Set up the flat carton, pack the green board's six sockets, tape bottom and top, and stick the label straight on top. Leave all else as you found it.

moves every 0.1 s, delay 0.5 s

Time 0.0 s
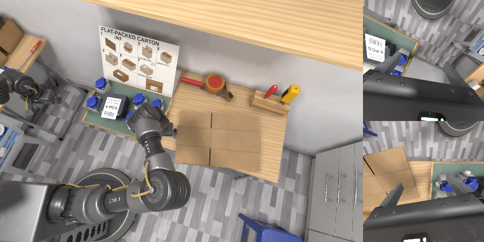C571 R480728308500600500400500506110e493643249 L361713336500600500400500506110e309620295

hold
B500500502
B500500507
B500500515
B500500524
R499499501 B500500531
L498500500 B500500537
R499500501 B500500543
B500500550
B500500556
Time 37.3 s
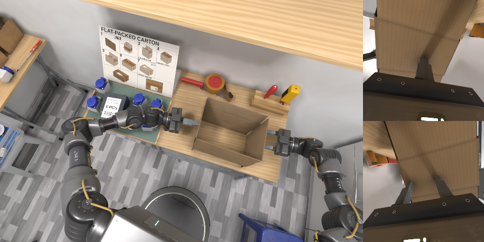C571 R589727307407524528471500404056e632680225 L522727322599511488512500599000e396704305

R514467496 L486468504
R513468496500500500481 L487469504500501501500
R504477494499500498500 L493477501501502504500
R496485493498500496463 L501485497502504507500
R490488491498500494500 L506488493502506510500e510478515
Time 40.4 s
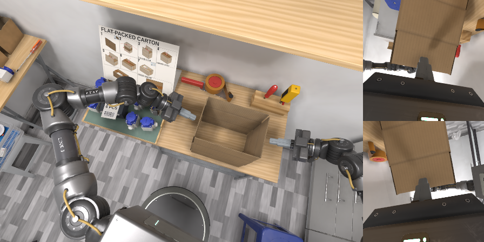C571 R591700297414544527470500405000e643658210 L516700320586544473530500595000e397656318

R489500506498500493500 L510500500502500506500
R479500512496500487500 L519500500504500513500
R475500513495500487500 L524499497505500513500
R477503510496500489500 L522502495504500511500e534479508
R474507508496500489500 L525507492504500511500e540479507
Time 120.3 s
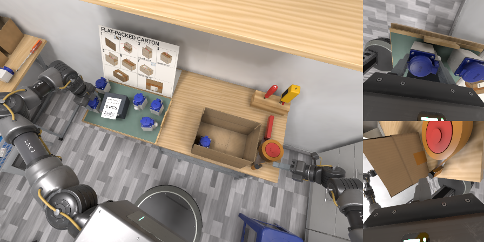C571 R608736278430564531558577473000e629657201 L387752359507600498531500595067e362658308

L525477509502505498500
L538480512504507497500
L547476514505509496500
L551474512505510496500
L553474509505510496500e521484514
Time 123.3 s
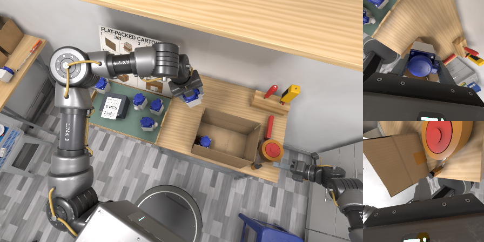C571 R607736278430564531559577473000e629657201 L521688334530596500593471524067e437619323

L538506460501514504500
L536509458501514505500
L535511457501515506500
L533514456501516506500
L530516459501515506500
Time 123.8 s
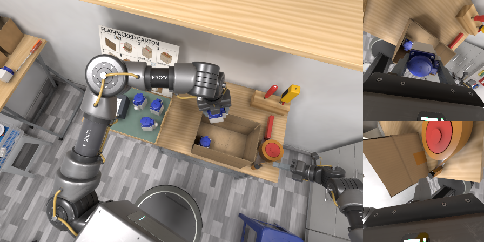C571 R608736278430564531558577473000e629657201 L541688317524597494597476503067e462616314

L524514476501511505500
L517509494501506503500
L508504502
L502501502
hold
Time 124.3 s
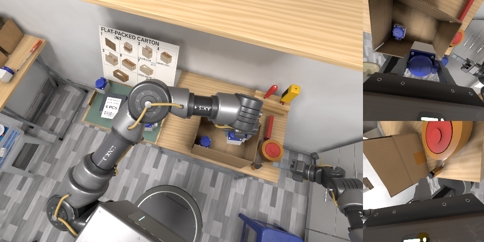C571 R608736278430564531558577473000e629657201 L561696294510599490596488474067e488619297

hold
hold
L500524500
L499548500
L500560500499501500500
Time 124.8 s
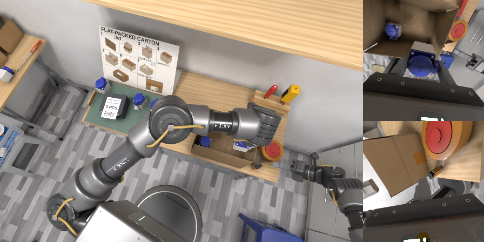C571 R607736279430564531559577473000e629657201 L564697294508599491595490471067e495621290

L501558500
L501557498500500500500
L501558497e508536503
L501558497
L501556498
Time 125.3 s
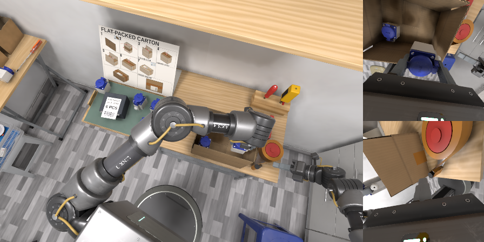C571 R608736279430564531558577473000e629657201 L564716294508599490595490470067e497631295

L502543499
L503527499
L504515499
L503511498
L503507499
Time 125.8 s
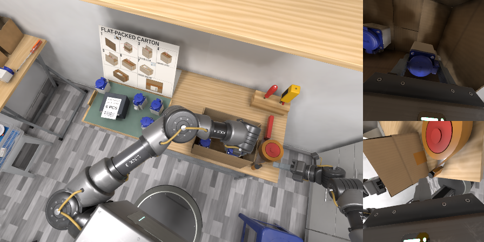C571 R608736278430564531558577473000e629657201 L565745293507599490595490471067e501650296

L501504500500500500515
hold
L499501500
hold
L500500500
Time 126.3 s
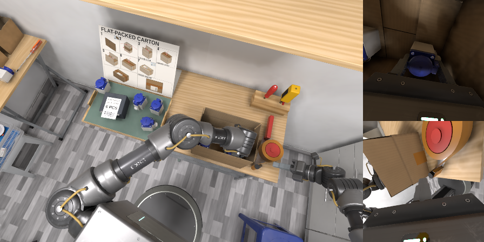C571 R608736278430564531558577473000e629657201 L567753292508599490595490471067e504658293

hold
hold
hold
hold
hold
L499499500
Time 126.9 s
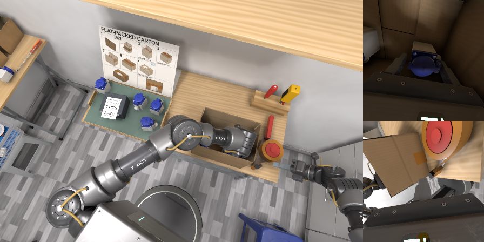C571 R608736278430564531558577473000e629657201 L567753292508599490595490471082e504659293

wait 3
L500477500
L499454500
L498443502
L496445501
L495446502
L495447503
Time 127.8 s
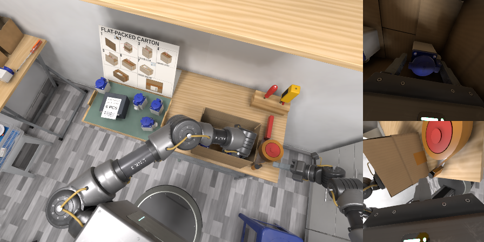C571 R608736278430564531558577473000e629657201 L567750292507599490595490471082e503656293

L496448503e490463496
L494450503e488464496
L486465507
L476481514500501500497
L463491522500502501500
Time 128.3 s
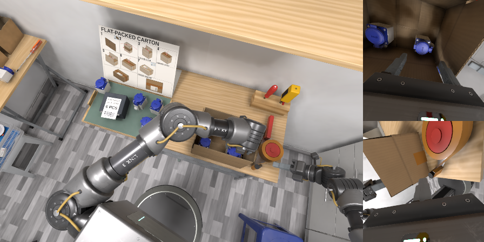C571 R608736278430564531558577473000e629657201 L565722293508599490595490471082e498636295

L455493527500502501500
L451494529500502501500
L450496528500502502500
L451500527500502502500
L451503527500502502497e458493521
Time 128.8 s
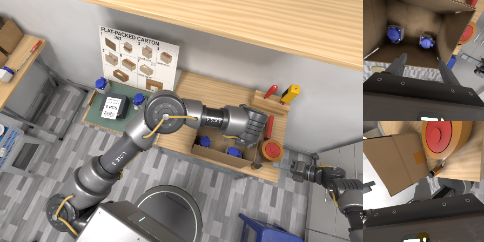C571 R608736278430564531558577473000e629657201 L555706298507599491595490469079e488624300

L451506528501503502500
L451508528
L451510528500502501500
L451512528500502501497
L452514527500502502500
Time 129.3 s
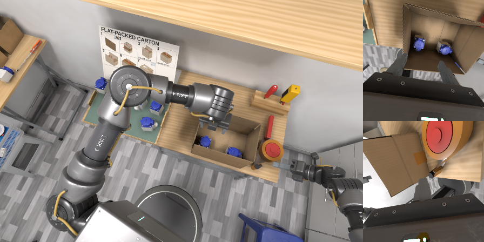C571 R608736278430564531558577473000e629657201 L530705313505599491594492466076e465619315

L453515527501502502500
L454516527501502502500e465506509
L453517527500502501500e465508508
L454518526500502501500
L454519526501502501500e465518508
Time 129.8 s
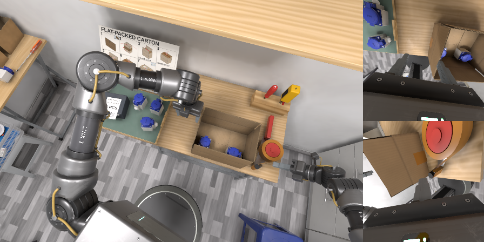C571 R607736278430564531558577473000e629657201 L502711328502600492592494462073e444621323

L453520526501502501500e466519507
L453520527501502502500
L454520527501502502500
L455520526501502501500e470520503
L455520526501502501500e471521502
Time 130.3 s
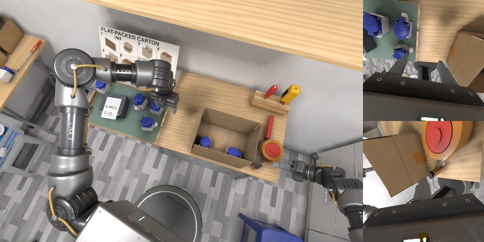C571 R608736278430564531558577473000e629657201 L478720341500600492591496458073e426627327

L455520525500502501500
L462516522501502501500
L472512516
L485506508
L495502503500500501500
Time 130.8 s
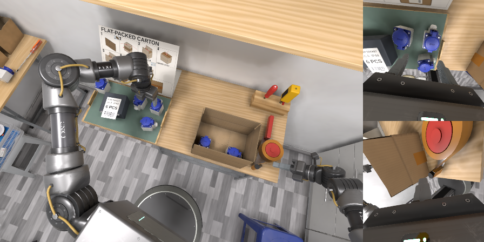C571 R608736278430564531558577473000e629657201 L457730354498600493589498455073e410636329

hold
hold
hold
L500521501500499500500e502517504
L501540502500498500500e501532506
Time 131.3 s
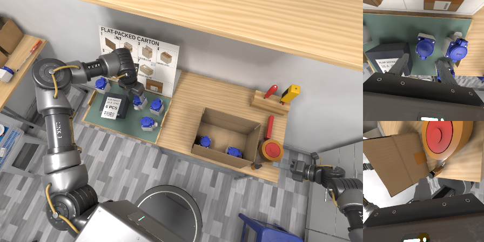C571 R607736278430564531558577473000e629657201 L444735361497600494589500454073e404640328

L501543501e504534506
L501530501
L501519500
L500512499
L500507499
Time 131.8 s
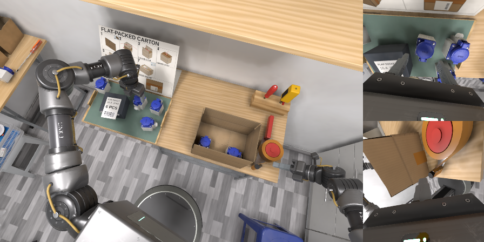C571 R608736278430564531558577473000e629657201 L445743361497600493589500455073e405646330

L500504500
hold
hold
L500500499500500500460
L500500499500500500460
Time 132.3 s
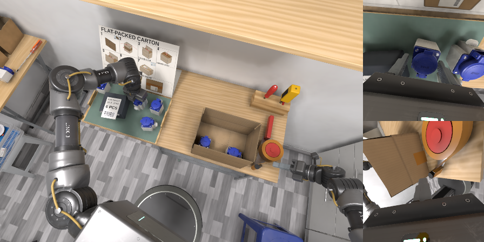C571 R608736278430564531558577473000e629657201 L445753361497600493589500455073e407654331

L500500500500500500460
L500500501500500500460
L500500500500500500460
L500500500500500500490
L500500500500500500490
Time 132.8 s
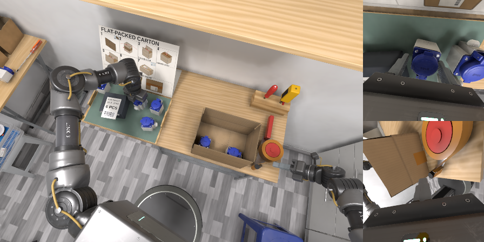C571 R608736278430564531558577473000e629657201 L445754361497600493589500455066e407654331

L500500500500500500490
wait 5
L500485500
L500470500
L500458500501500499500
L500456497
L505462490500499499500
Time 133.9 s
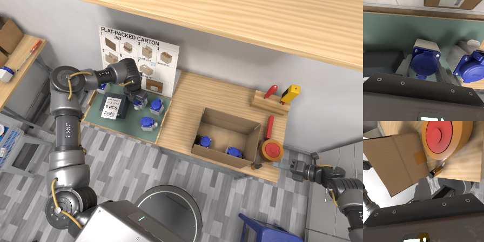C571 R608736278430564531558577473000e629657201 L445754361497600494589500455054e407654331

L510471482500498498500
L517472473501498497500
L521467466501498496500e490481493
L524465463501498496500e494478493
L526465462500498496500e498472492
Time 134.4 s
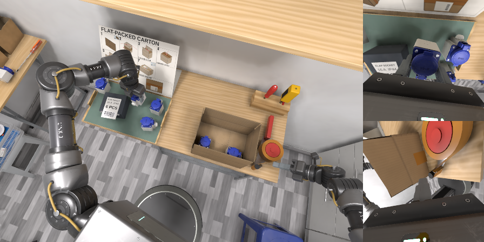C571 R607736278430564531558577473000e629657201 L446736360498600495590499456054e402644329

L529466462499498496500e504475494
L531467462499498496500e507477495
L532469463499498496500e512480496
L534471464499498496500e517481497
L537472464499498497500e523481498
